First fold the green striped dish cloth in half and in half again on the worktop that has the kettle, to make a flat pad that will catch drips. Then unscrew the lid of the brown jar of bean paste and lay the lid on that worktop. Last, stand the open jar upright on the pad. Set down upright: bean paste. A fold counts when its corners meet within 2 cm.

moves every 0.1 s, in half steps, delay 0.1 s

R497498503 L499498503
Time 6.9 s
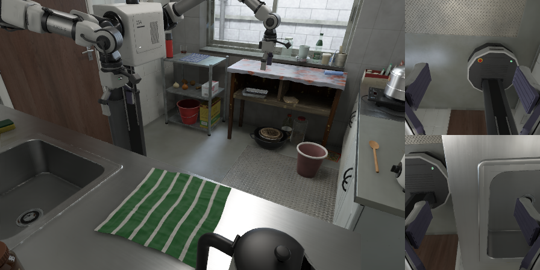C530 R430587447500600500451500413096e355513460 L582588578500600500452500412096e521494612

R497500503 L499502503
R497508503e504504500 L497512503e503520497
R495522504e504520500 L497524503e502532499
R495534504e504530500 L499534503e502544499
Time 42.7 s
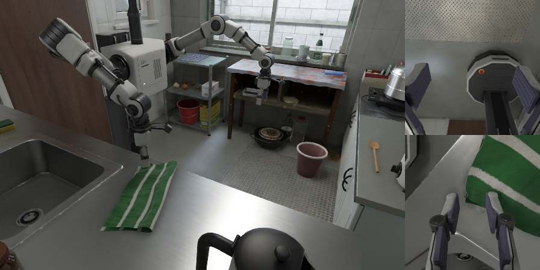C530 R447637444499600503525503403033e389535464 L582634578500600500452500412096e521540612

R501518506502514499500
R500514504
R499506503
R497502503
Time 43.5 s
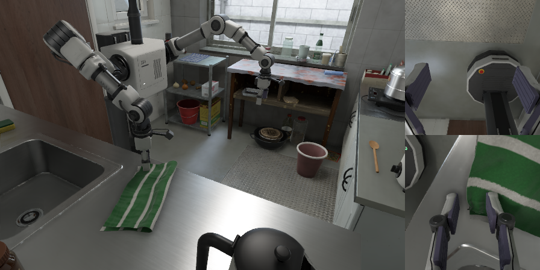C530 R448641444500600504515504401033e391536463 L582634578500600500452500412096e521540612

R499498494
R498496496500500500490
R498496494500500500490
R499494494500500500495
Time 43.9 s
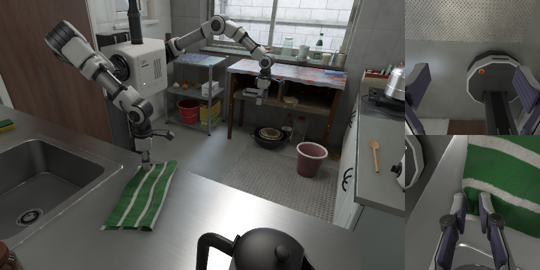C530 R448641443499600504515504401008e392536463 L582634578500600500452500412096e521540612

R499494494
R501494493
R500490496
R500486500
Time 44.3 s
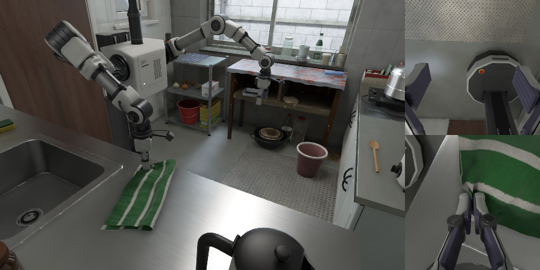C530 R448640441499600504515504401003e392536463 L582634578500600500452500412096e521540612

hold
R497494503
hold
hold
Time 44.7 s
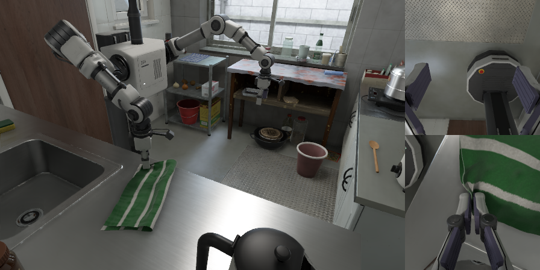C530 R448638440499600504515504401003e392535464 L582634578500600500452500412096e521540612

R498500505500500500507
hold
R498500505
hold
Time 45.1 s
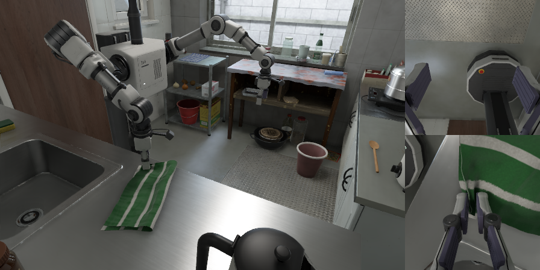C530 R448639441499600504515504401010e392535464 L582634578500600500452500412096e521540612

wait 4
R497496503
R499494503500500500490
R499494503
hold
hold
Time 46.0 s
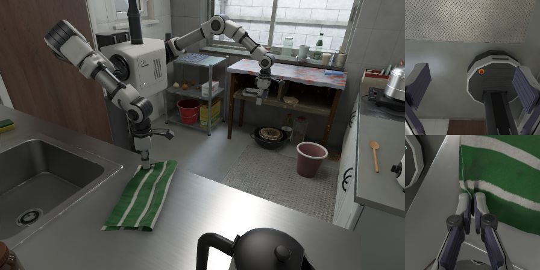C530 R448638441499600504515504401002e392535464 L582634578500600500452500412096e521540612

R498496501
R499490503
R499484503
R497486503
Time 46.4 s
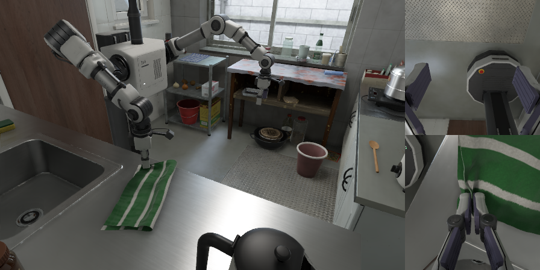C530 R449638441499600504515504401002e391535464 L582634578500600500452500412096e521540612

hold
hold
hold
R502480495497500499500
R504460485496502500500
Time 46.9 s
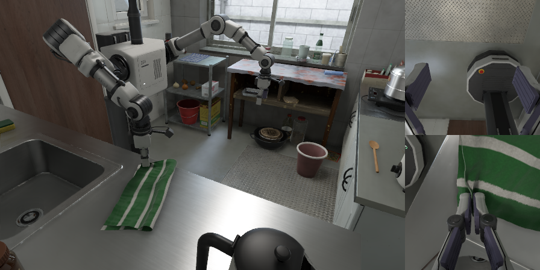C530 R448636441499600504515504401002e390534464 L582634578500600500452500412096e521540612

R505438476494502501500
R506424469493502499500
R502416464496504500500
R497420462
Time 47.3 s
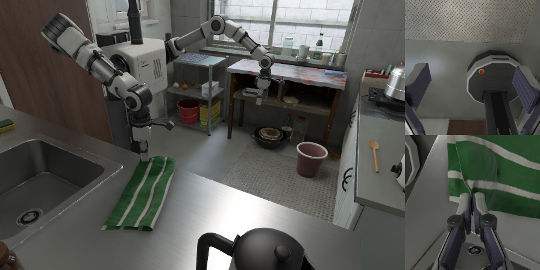C530 R450623434500600500514500401002e388529468 L582634578500600500452500412096e521540612

R494436470500504500500
R490460482500506500500
R487506506498506501500
R486544523498508501500
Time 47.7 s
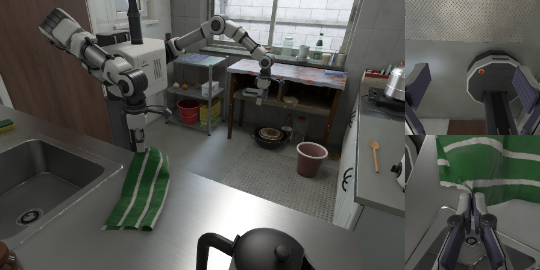C530 R449612429500600500510500401002e386528468 L582634578500600500452500412096e521540612

R485568535500508500500
R482574538500508500500
R481570537500508500500
R482562534499506498500
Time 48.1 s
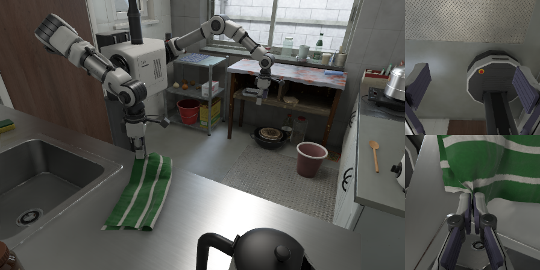C530 R445627435499600500505500400002e383534465 L582634578500600500452500412096e521540612

R486546528500504500500
R489530520500504500500
R495514513
hold
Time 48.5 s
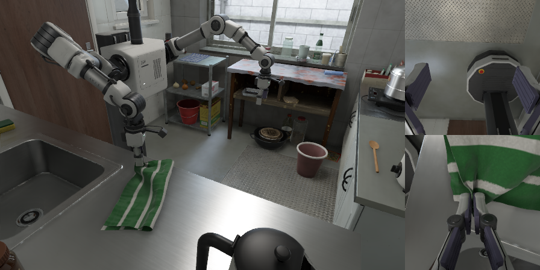C530 R443636440500600500502500400002e381538463 L582634578500600500452500412096e521540612

hold
hold
R495504504
R493510505
R492514506
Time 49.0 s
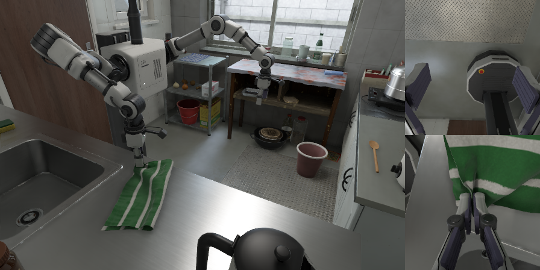C530 R443637440500600500502500400002e381538462 L582634578500600500452500412096e521540612

R492514508500500500527
R494508516
R496498521
R499484518
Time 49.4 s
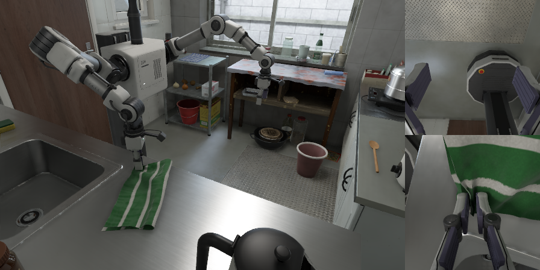C530 R442640442500600500502500400028e380539462 L582634578500600500452500412096e521540612

R498472510
R499466503
R498468501
R498480501
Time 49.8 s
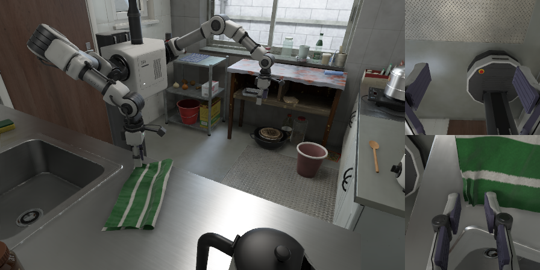C530 R442634443500600500502500400029e378537463 L582634578500600500452500412096e521540612

hold
hold
R497496493500504500500
R495494478500510500500
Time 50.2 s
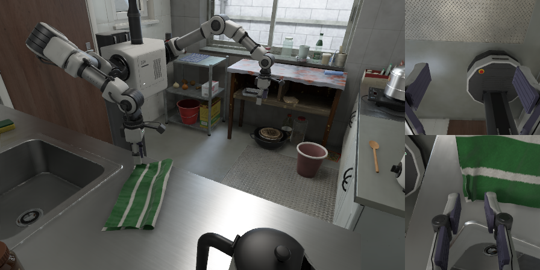C530 R442633443500600500501500400029e377537463 L582634578500600500452500412096e521540612

R493494455499520498500
R491492434497528499500
R487490416497534499500
R487488405497538499500
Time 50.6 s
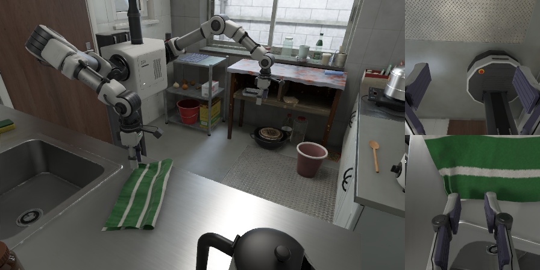C530 R440632432500600499486499401029e377540462 L582634578500600500452500412096e521540612

R487488401497542499500
R487488401497542499500
R487488401497542499500
R487488401497540497500
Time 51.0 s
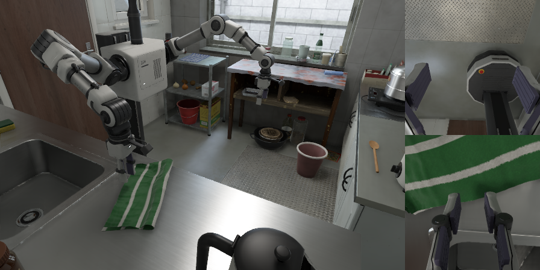C530 R438630411501600499458500409029e385543459 L582634578500600500452500412096e521540612

R487488401495540498500
R487490399496542500500
R488496407497538499500
R492504421497534497500
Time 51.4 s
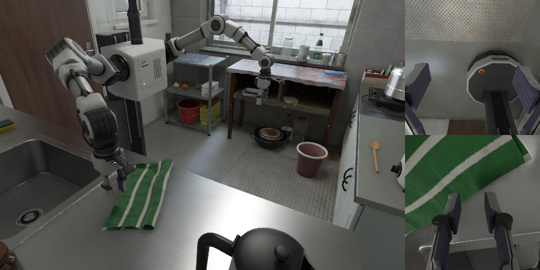C530 R435628389502600498433500426029e399552456 L582634578500600500452500412096e521540612

R494516441495524498500
R495524463496516500500
R497524484
R499518498
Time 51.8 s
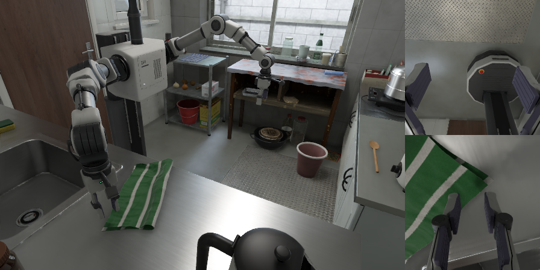C530 R434632378502600497422500437029e408566454 L582634578500600500452500412096e521540612

R498510505
R496502506
hold
hold
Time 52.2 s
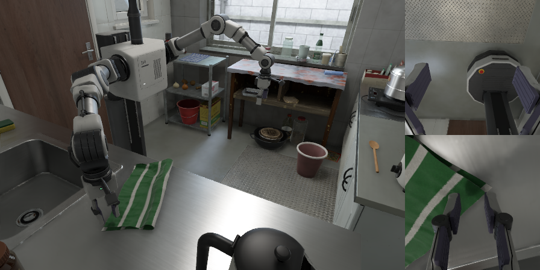C530 R434635377502600496422499437029e408567454 L582634578500600500452500412096e521540612

hold
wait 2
R498496510
hold
hold
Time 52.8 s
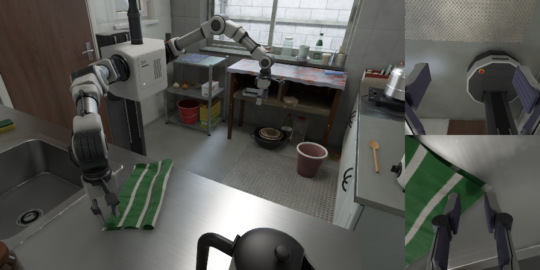C530 R434635378502600496422499437029e407566454 L582634578500600500452500412096e521540612

hold
R500504504500500500497
R501512502
R501524502500498500500
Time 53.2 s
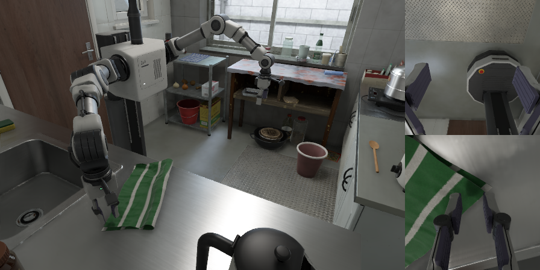C530 R434636377502600496422499437026e408567454 L582634578500600500452500412096e521540612

R501528502
R501524502
R500516504500500500495
R502506510
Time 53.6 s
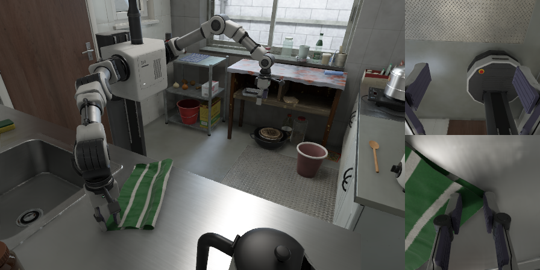C530 R435641377502600496423499437021e410573453 L582634578500600500452500412096e521540612

R506504513500498500490
R508504514
R507504512500500500494
R507504512500500500494
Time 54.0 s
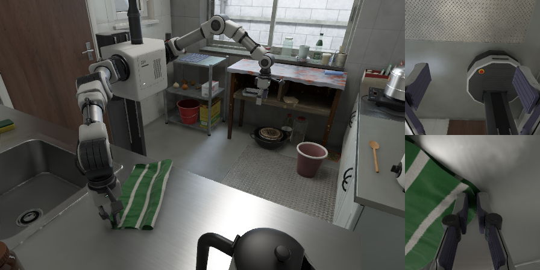C530 R437641378502600496423500436003e410571454 L582634578500600500452500412096e521540612

R505502511
R502498510
R501494506
R498494505
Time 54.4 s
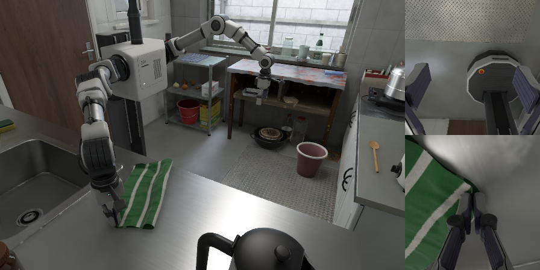C530 R438641379502600496423499436003e410569454 L582634578500600500452500412096e521540612

hold
hold
R499494507
hold
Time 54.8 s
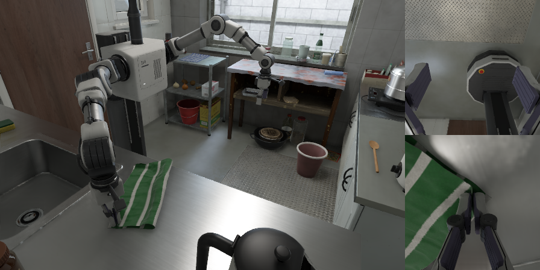C530 R438641379502600496423500436003e410569454 L582634578500600500452500412096e521540612

hold
R496496502497502499500
R495492498496502500500
R490486491491500500500
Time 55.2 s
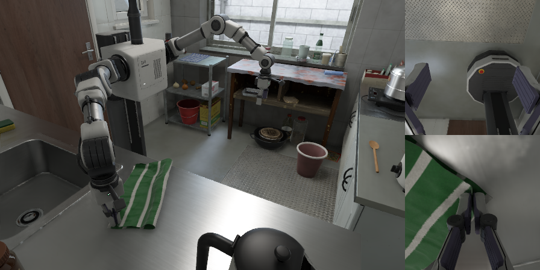C530 R437640378502600495423499437003e410568454 L582634578500600500452500412096e521540612

R487480484488500498500
R487482484488500498500
R490486487491500500500
R493490494
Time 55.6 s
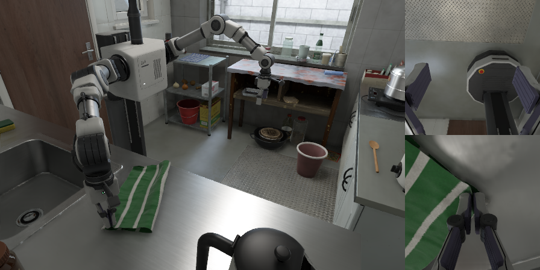C530 R435637374503599488423495437003e407566454 L582634578500600500452500412096e521540612

hold
R498496505498500501500
hold
hold
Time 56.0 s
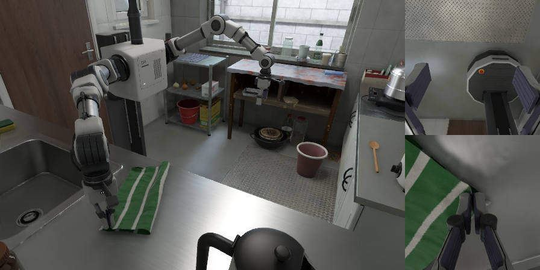C530 R435637373503599487423494437003e407566454 L582634578500600500452500412096e521540612

hold
R498504505498500496500
R499510507498500490500
R499512507499500487500
R496510506500500489523
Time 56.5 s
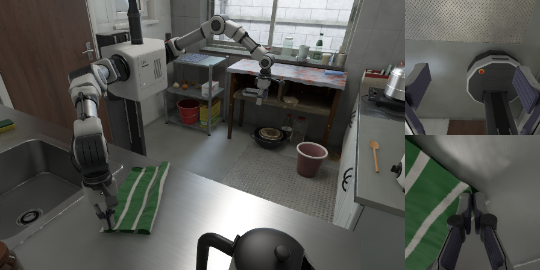C530 R435639374507599486423497437003e404565453 L582634578500600500452500412096e521540612

R492504501
R488496497499500498529
R491486493
R496482495
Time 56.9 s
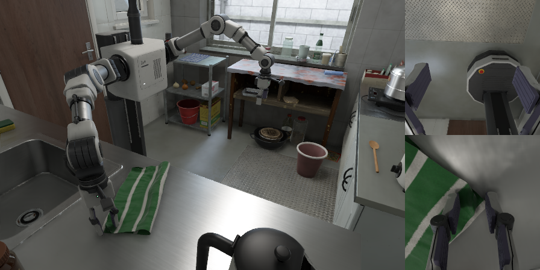C530 R434640372511599486423500437033e403566453 L582634578500600500452500412096e521540612

hold
R500492504
hold
hold
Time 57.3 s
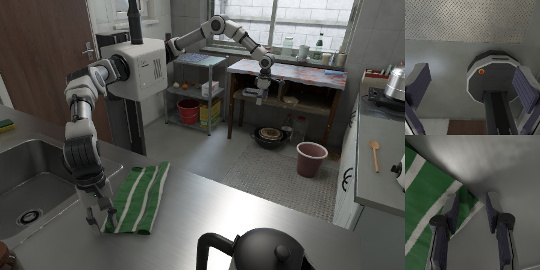C530 R434638371511599486423500437033e404567453 L582634578500600500452500412096e521540612

hold
R500500509502498499500
R501504513504498500496
R500510515507500501500
R501516517507500501500
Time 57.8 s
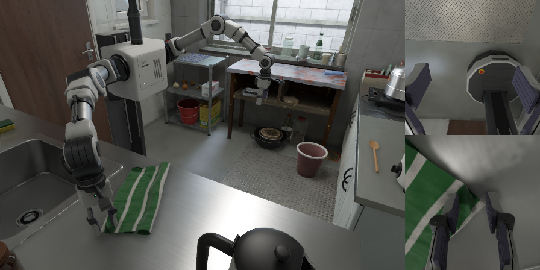C530 R434639372511599489423501436029e406569453 L582634578500600500452500412096e521540612

R499514513
R498510510502498499494
R500506509
R502506510502500499490
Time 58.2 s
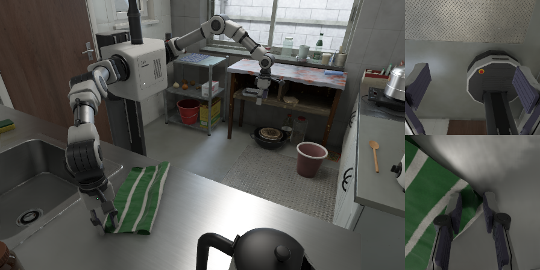C530 R434641373510599491424502435023e406571453 L582634579500600500452500412096e521540612

R505506511
R507506510503500497493
R507506512504500494493
R506504513504500494500
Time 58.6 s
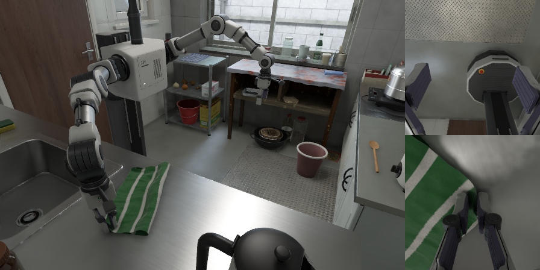C530 R436641375512599493424504435004e406571453 L582634578500600500452500412096e521540612

R505504511505500496495
R501504508503500497500
R500498509500500500500
R500492509498500501500
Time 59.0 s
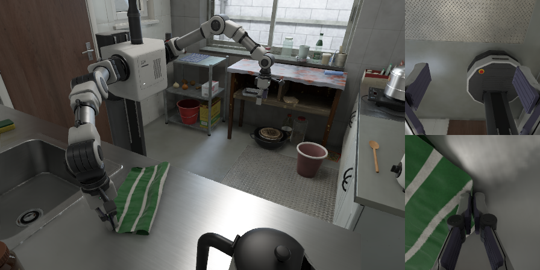C530 R436641375514599495424507435002e406570453 L582634578500600500452500412096e521540612

R498480512495502504500
R497468514492502508500
R498468516492500508500
R498476512496500506500
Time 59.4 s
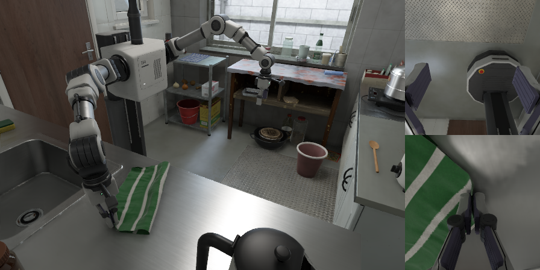C530 R437637377510599491423502436002e403562454 L582634578500600500452500412096e521540612

R499488507
hold
hold
R498496505498500501500
